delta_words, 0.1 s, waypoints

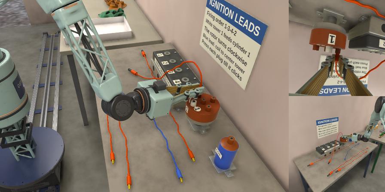R 205 547 696, 86 18 48, -49 1 87, 14. Camera 712, 0 64 77, 100 0 0

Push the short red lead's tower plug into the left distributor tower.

R down 20 tipleft 1 close 14
